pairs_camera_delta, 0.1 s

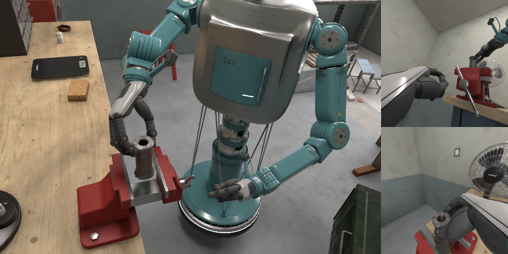R -101 39 611, 38 92 13, -73 38 -57, 29, tips 16 27 124, 21 71 125, 4 71 125. L 47 181 766, -98 16 -9, -9 3 100, 0, tips 33 -78 95, 29 -110 121, 5 -40 64. Camera 1520, 8 -77 -63

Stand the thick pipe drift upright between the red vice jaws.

R: position x=-2 y=+21 z=+17 rotation rx=-0.4 ry=+0.2 rz=-0.5 grip=-15 thumb thumb_x=+3 thumb_y=+16 thumb_z=-4 index index_x=+0 index_y=-11 index_z=-2 middle middle_x=+0 middle_y=-5 middle_z=-2 | L: position x=+0 y=-1 z=+0 thumb thumb_x=+0 thumb_y=+0 thumb_z=+0 index index_x=+0 index_y=+0 index_z=+0 middle middle_x=+0 middle_y=+0 middle_z=+0
